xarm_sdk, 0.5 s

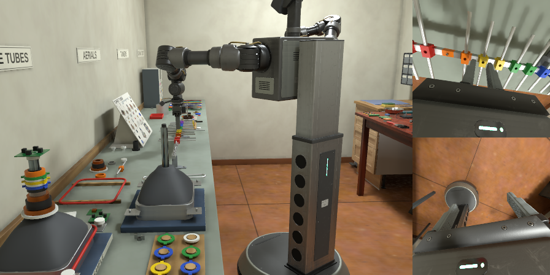R 398 -358 312, 0 -1 -100, 11 -99 1, 110. L 552 333 116, 0 -1 -100, 82 -57 1, 25. Base. Camera -1159 1313 516, 80 -55 -23, -57 -82 -2
right.set_servo_cartesian([398.1, -357.8, 312.3, 179.7, 0.0, 6.6])
right.set_gripper_position(850)
left.set_servo_cartesian([551.6, 333.5, 115.9, 179.7, 0.2, 55.2])
left.set_gripper_position(191)
base.move(0.0, 0.0, 0.0)

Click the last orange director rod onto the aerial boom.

right.set_servo_cartesian([397.4, -357.8, 312.5, 179.7, -0.1, 6.6])
left.set_servo_cartesian([498.7, 440.7, 134.5, 180.3, 0.2, 33.4])
base.move(-0.1, 0.0, 0.0)
